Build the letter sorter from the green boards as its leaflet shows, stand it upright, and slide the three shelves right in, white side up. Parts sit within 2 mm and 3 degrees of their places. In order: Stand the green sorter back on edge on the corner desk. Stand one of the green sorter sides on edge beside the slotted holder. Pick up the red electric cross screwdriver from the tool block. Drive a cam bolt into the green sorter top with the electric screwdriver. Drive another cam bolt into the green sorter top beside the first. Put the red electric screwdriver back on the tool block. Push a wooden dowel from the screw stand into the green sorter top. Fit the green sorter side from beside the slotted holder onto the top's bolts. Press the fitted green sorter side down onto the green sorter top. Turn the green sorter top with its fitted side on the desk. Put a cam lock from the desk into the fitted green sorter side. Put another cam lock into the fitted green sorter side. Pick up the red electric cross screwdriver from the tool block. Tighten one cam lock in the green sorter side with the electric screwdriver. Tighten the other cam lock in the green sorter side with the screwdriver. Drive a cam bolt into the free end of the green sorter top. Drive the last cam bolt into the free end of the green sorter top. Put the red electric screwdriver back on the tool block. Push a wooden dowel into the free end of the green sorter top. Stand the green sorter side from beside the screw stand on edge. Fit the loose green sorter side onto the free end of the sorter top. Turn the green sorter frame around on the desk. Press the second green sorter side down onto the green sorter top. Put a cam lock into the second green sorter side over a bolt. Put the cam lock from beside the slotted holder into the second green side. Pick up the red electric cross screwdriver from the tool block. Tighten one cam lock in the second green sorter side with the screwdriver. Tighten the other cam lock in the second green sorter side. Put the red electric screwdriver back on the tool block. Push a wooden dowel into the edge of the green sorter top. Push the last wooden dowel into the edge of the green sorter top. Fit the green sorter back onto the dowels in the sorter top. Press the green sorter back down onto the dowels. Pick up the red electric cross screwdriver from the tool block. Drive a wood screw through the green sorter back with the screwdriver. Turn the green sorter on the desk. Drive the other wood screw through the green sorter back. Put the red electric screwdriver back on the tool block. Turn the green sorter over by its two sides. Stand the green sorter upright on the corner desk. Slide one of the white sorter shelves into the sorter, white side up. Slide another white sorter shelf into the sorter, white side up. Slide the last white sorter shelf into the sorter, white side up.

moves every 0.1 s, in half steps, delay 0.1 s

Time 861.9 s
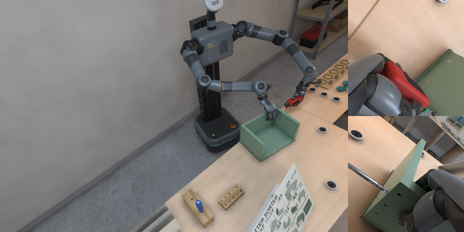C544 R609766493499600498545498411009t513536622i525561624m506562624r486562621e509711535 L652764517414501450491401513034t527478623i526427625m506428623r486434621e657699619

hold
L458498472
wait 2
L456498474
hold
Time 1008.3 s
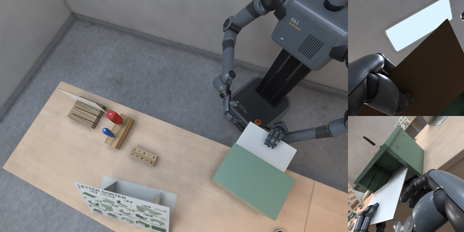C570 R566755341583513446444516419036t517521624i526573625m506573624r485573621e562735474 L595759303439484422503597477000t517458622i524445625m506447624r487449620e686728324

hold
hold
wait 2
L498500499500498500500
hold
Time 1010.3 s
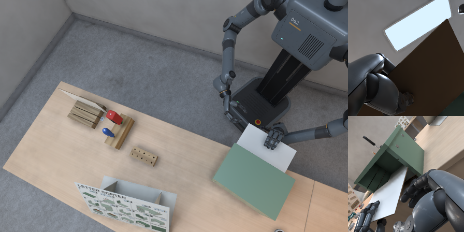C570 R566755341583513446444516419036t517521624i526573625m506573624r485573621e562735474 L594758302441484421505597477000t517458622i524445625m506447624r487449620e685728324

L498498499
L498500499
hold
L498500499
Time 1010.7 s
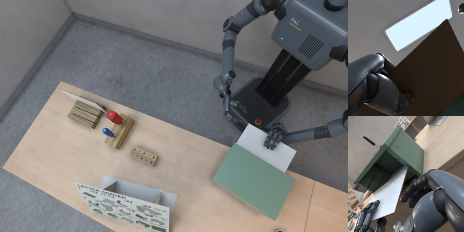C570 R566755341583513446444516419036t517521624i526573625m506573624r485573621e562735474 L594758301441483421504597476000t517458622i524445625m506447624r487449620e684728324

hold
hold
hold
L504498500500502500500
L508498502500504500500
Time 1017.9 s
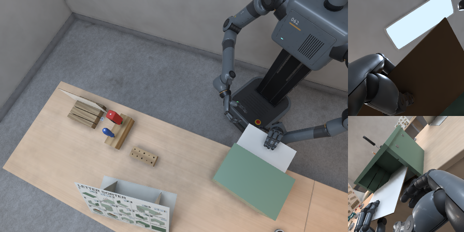C570 R566755341583513446444516419036t517521624i526573625m506573624r485573621e562735474 L594758301444484419504597478000t517459622i524445624m506447624r487449620e684729325

hold
hold
hold
L491500492499498502500
L483502486496496503500
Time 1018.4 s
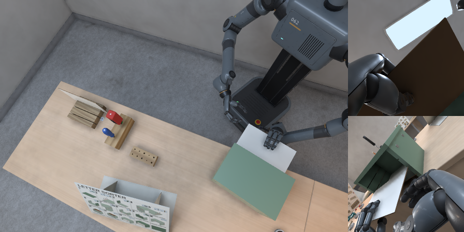C570 R566755341583513446444516419036t517521624i526573625m506573624r485573621e562735474 L594758301444484419505597477000t517459622i524445625m506447624r487450620e684729325

L477502476
L475500467
L475498463
L476498461
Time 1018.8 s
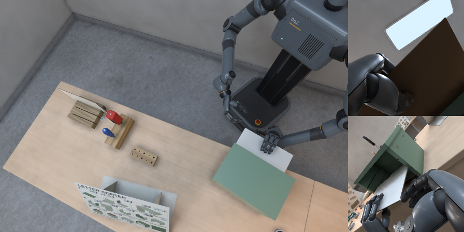C570 R566755341583513446444516419036t517521624i526573625m506573624r485573621e562735474 L588759294446482418504597476000t517459622i524445625m506447624r487450620e678730324

L474498460
L473500462
L476500466
L481498473
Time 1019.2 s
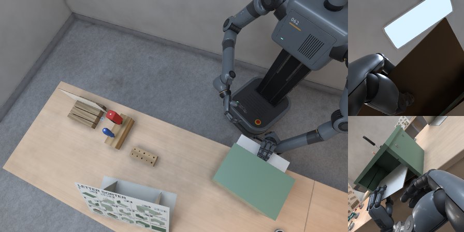C570 R566755341583513446444516419036t517521624i526573625m506573624r485573621e562735474 L582759285446481418504597475000t517459622i524445625m506447624r487449620e672730323

L491498483
hold
L500498500
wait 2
Lt504472486i498525486m500509495r500504498
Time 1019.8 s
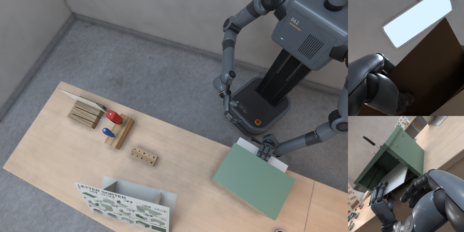C570 R566755341583513446444516419036t517521624i526573625m506573624r485573621e562735474 L581759283446482418504597476000t517459622i524445625m506447624r487449620e670730323

Lt501490496i499509496m500503498r500501499
Lt500501500i500499500m500499500r500499500
L500500500t500501500i500499500m500499500r500499500
Lt500501500i500499500m500498500r500498500
Lt500501500i500498500m500498500r500498500
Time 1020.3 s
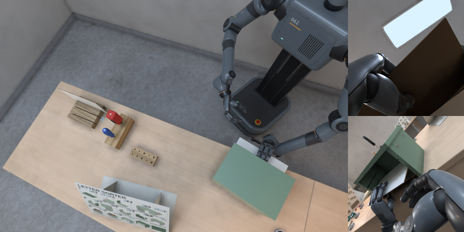C570 R566755341583513446444516419036t517521624i526573625m506573624r485573621e562735474 L581759283446482418504597476001t518461623i524443625m506445625r487448620e670730323

Lt500505500i501495500m500493500r499493500
Lt499508501i501494500m500493500r499491501
Lt499508501m500494500r499492501
Lt499504501i500498500
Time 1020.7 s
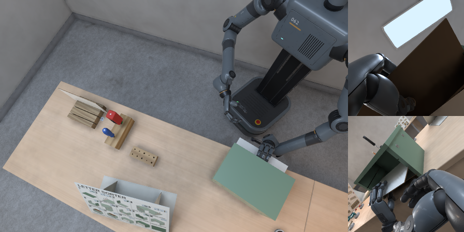C570 R566755341583513446444516419036t517521624i526573625m506573624r485573621e562735474 L581759283446482418504597476012t517467623i525438625m506439624r486440620e670730323

Lt500501500
Lr500499500
L501500503
L508500514
L517500528
L525500537
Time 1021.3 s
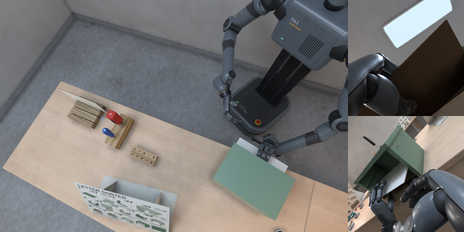C570 R566755341583513446444516419036t517521624i526573625m506573624r485573621e562735474 L582759285446482418504597476016t517469623i525437625m506437624r486437621e672730323

L530500544
L531500547
L529500546
L523500536
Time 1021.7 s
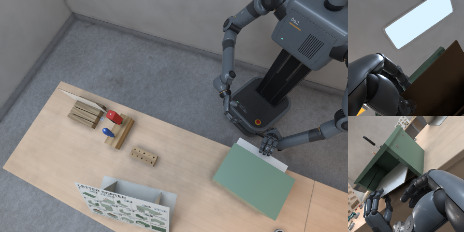C570 R566755341583513446444516419036t517521624i526573625m506573624r485573621e562735474 L588759295446482418504597476016t517469623i525437625m506437624r486437621e679730325

L517500528
hold
L503500504
hold
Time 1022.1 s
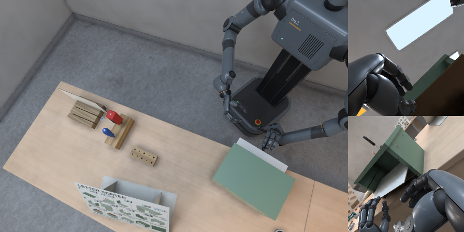C570 R566755341583513446444516419036t517521624i526573625m506573624r485573621e562735474 L591759300446482418504597476016t517469623i525437625m506437624r486437621e681730326

hold
L498498499507500495500t500498500i500503500m500503500r500502500
L496496495515500490500t500496500i499506500m500505500r500504500e520484486
L494496490518500489500m500505500r500504500
L488498484515502490500t500496500i499506500m500505500r500504500
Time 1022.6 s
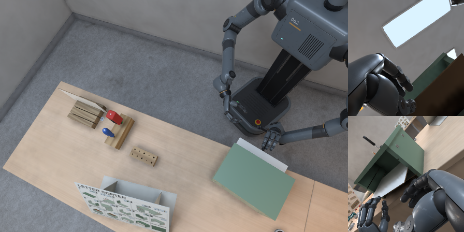C570 R566755341583513446444516419036t517521624i526573625m506573624r485573621e562735474 L591759299445489417508598481012t517468623i525439625m506440625r486439621e683729324

L481498473t500497500i499506500m500505500r500504500
L475498463503500499500t500497500i499506499m500505500r500504500
L471500458t500496500i500502499m500505500r500505500
L472500457t500499500i500502499m500501500r500505500
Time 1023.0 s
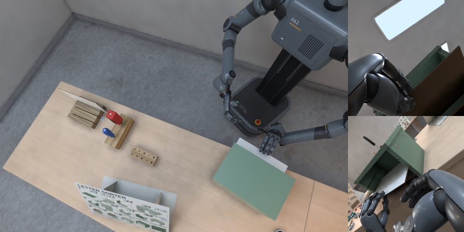C570 R566755341583513446444516419036t517521624i526573625m506573624r485573621e562735474 L587758294444497417512599488002t517464623i524445625m506446625r487444621e683727322

L472500459t502483493i499513495m500504497r501508500
L476502466t505467483i498523489m500509494
L482502474t507457472i498530483m500513492
L489500482r501508496
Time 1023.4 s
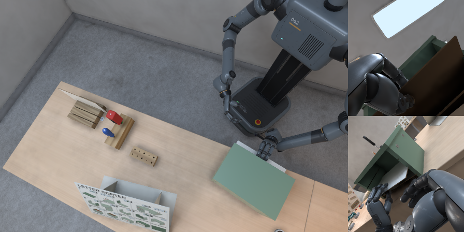C570 R566755341583513446444516419036t517521624i526573625m506573624r485573621e562735474 L581759284444496417512599488000t517460622i524446625m506448624r487451622e677727320

L492500486i497531483m500513493r501509495
L492500486
hold
hold
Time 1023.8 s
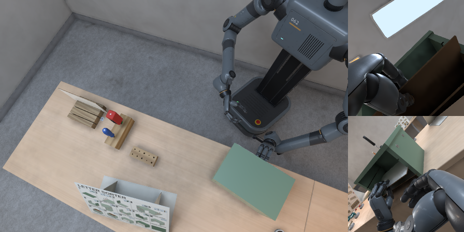C570 R566755341583513446444516419036t517521624i526573625m506573624r485573621e562735474 L579758282444496417512599488000t517460622i524446625m506448624r487451621e675727320

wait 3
L501502498
hold
hold
Lt503477490i499516493m500507497r500504498
Lt500499500i500501500m500501500r500501500
Lt500501500i500499500m500499500r500499500
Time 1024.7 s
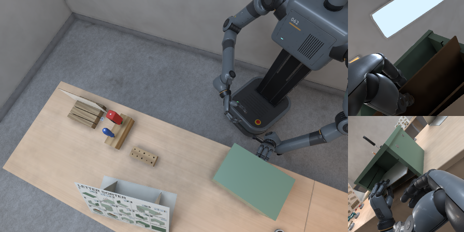C570 R566755341583513446444516419036t517521624i526573625m506573624r485573621e562735474 L579758281444497417512599488000t517460622i524446625m506448624r487451621e675727320

Lt500501500i500499500m500498500r500498500
L501502498t500501499i500499499m500498499r500498499
Lt500502499i500498499m500498499r500497499
Lt500507500i501493499m500492500r499491499
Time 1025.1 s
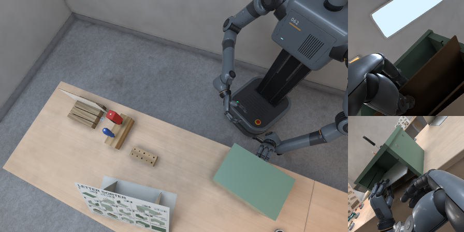C570 R566755341583513446444516419036t517521624i526573625m506573624r485573621e562735474 L579759281444497417512599488002t517463622i524443626m506445624r487448621e675727320

Lt500506501i501493499r499490500
Lt500504501i500495499
Lt500501501i500499500
Li500501500
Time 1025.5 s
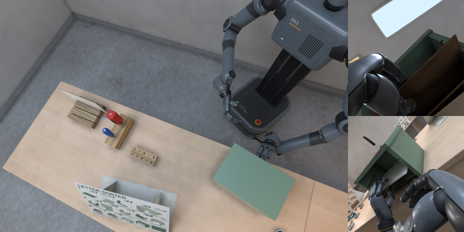C570 R566755341583513446444516419036t517521624i526573625m506573624r485573621e562735474 L579759281444497417512599488015t517469623i525436624m506438624r486438621e675727320

Lr500499500
L503500506i500501500
L512500516
L519500527
L526500535
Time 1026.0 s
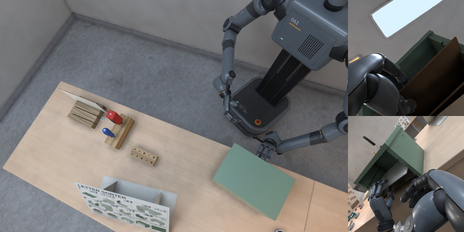C570 R566755341583513446444516419036t517521624i526573625m506573624r485573621e562735474 L580759283444497417512599488014t517468624i525438624m506438624r486437621e676727320

L527500534
L519500527
L511500518
hold
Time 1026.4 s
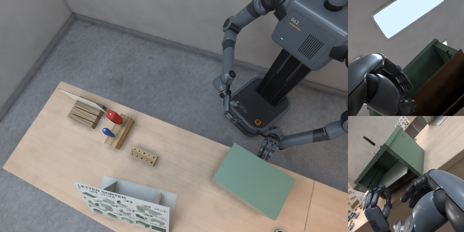C570 R566755341583513446444516419036t517521624i526573625m506573624r485573621e562735474 L585759290444497417512599489014t517468624i525438624m506438624r486437621e682727322

hold
hold
hold
L500498500
hold
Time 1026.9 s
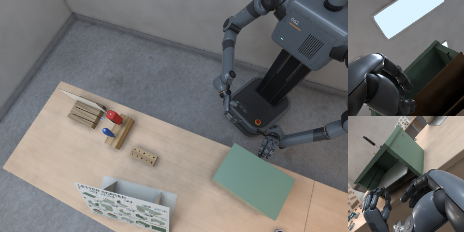C570 R566755341583513446444516419036t517521624i526573625m506573624r485573621e562735474 L586759291444497417512599488014t517468624i525438624m506438624r486437621e682727322

L498498499
hold
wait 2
Lt500495500i500504500m500505500r500505500
hold
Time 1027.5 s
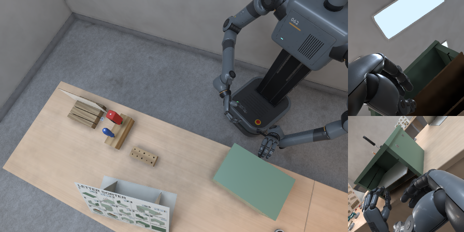C570 R566755341583513446444516419036t517521624i526573625m506573624r485573621e562735474 L585759290444497417512599488014t517468624i525438624m506438624r486437621e682727322

Lt500495500i500504500m500505500r500505500
Lt500495500i500504500m500505500r500505500
Lt500496500i500504500m500505500r500505500
Lt500496500i500505500m500505500r500505500
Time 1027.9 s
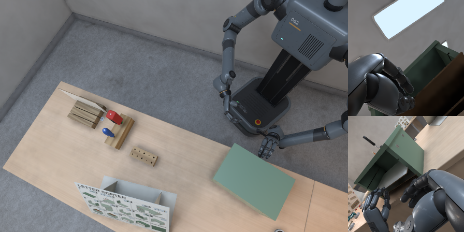C570 R566755341583513446444516419036t517521624i526573625m506573624r485573621e562735474 L585759290444497417512599488003t517463624i524442625m506444625r487443621e682727322

Lt500496500i500505500
Lt500495498i500503499m500502499
Lt502479491i499511495m500506497
Lt504472487i499515493m500508496
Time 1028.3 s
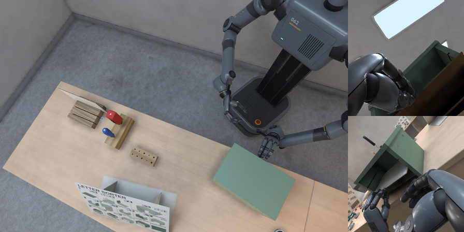C570 R566755341583513446444516419036t517521624i526573625m506573624r485573621e562735474 L585759290444497417512599488000t517458623i524447625m506448624r487448621e682727322

Lt503482493i499510496m500506498
Lt502491497i500506498m500503499
L495500493t501501500i500501500m500501500
L486500480
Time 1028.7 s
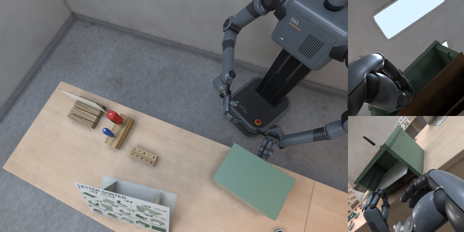C570 R566755341583513446444516419036t517521624i526573625m506573624r485573621e562735474 L585759290444497417512599488000t516455623i524447625m506449625r487448621e682727322

L479500472
L476500468t500498499r500504500
L480500470t500495498i500503499r500501500
L485500478t501495498m500502499r500499500
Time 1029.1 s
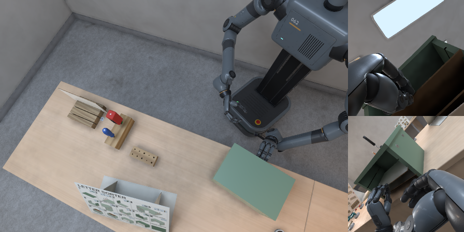C570 R566755341583513446444516419036t517521624i526573625m506573624r485573621e562735474 L581759285444497417512599488000t517458623i524446625m506449625r487449621e678727321

L490500485r500498500
L490498485t501495499i500504498r500501500
L492500489
L497500494r500504500
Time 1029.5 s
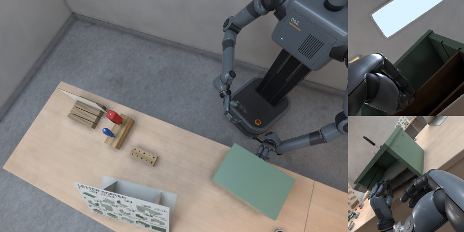C570 R566755341583513446444516419036t517521624i526573625m506573624r485573621e562735474 L579758281444497417512599488000t517457623i524447625m506449624r487449621e675727320

hold
hold
L507496508498500499500i500504499
L516490520t501500500i500500499m500498500r500496500
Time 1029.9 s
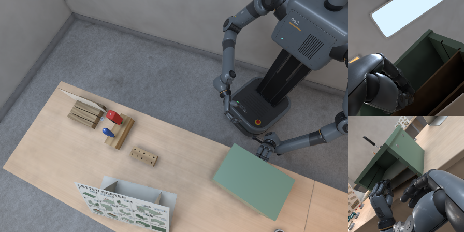C570 R566755341583513446444516419036t517521624i526573625m506573624r485573621e562735474 L579758281444497417512599488000t517457623i524446624m506449625r487453621e676727320

L528488541t500508500i501494500m500491500r499491500
L536482555502500501500t500514500i501489500m500487500r498481502
L532452545509496500500t500513501m500489500r499486500
L520418530516490500500
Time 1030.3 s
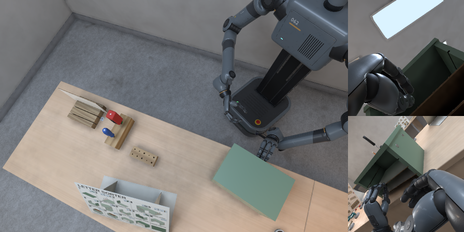C570 R566755341583513446444516419036t517521624i526573625m506573624r485573621e562735474 L584756289444497417512599489006t517463623i525441624m506441624r487443622e682726320

L508396514522488501500e544462483
L500386504525486500500e533462482
L496382500525486500500
L496382495525486500500
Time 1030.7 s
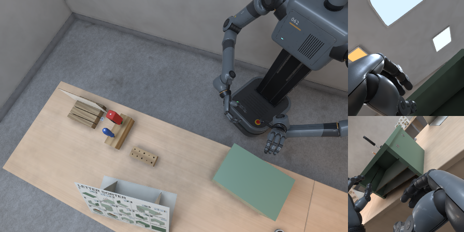C570 R566755341583513446444516419036t517521624i526573625m506573624r485573621e562734474 L586732292453514413513599509019t517471624i525435624m506435624r486435621e694717317

L488386480527484501500
L479396463531482502500e476498486
L466416437532482500500e453504481
L458440416532482500500e436510483
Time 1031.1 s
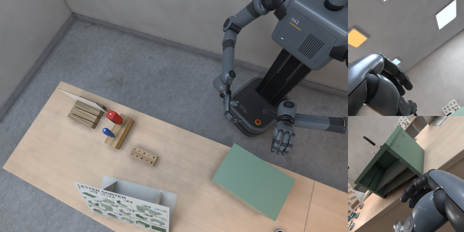C570 R567755341583513446444516419036t517521624i526573625m506573624r485573621e562734474 L584711288462531413511595530020t517471624i525435624m506435624r486435621e692715315

L451466404530484501500e428510485
L449486400528486500500e426504484
L449494395526486499500e424498485
L447496394525486500500e419492484
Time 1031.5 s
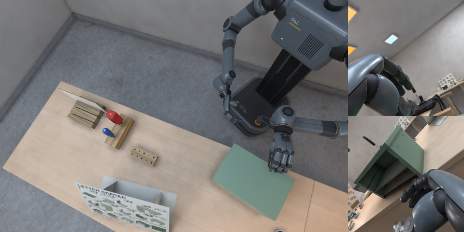C570 R566755341583513446444516419036t517521624i526573625m506573624r485573621e562735474 L573703265474554420506584554020t517471624i525435624m506435624r486435621e673717310

L447498394525486500500e414484486
L450498401528484500500e412478489
L467496433537480500500e411478496
L484494468546474500500e412478501
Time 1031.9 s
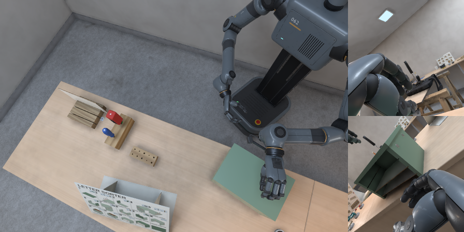C570 R566755341583513446444516419036t517521624i526573625m506573624r485573621e562734474 L564703246482568429500573569020t517471624i525435624m506435624r486435621e659714308

L491494483551472499500
L492496486554472498500
L492498486554472498500
L493498484552472497500
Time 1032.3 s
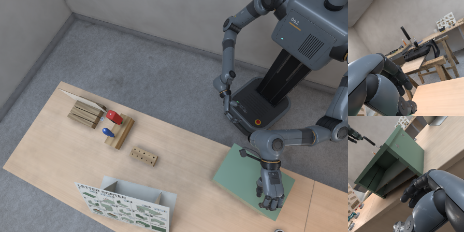C570 R566755341583513446444516419036t517521624i526573625m506573624r485573621e562735474 L561703241493590456484542589020t517471624i525435624m506435625r486435621e640707309

L493498484549474498500
L492498489544476499500
L495498493532482500500
L498498495522488498500
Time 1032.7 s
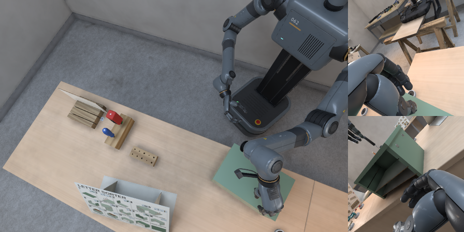C570 R566755341583513446444516419036t517521624i526573625m506573624r485573621e562735474 L560703239499600492466507594020t517471624i525435624m506435624r486435621e622692311

L502500497510494499500
hold
L500500500
hold
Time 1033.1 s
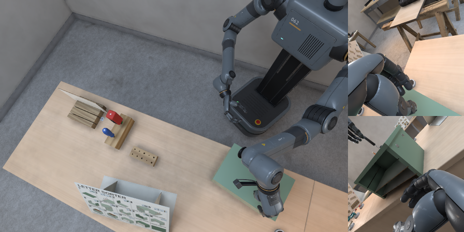C570 R566755341583513446444516419036t517521624i526573625m506573624r485573621e562735474 L560703239500600502461498592020t517471624i525435624m506435624r486435621e618686312

hold
B500500494
B500500482
B500500468
R498498503 L496498503500500500500 B500500456
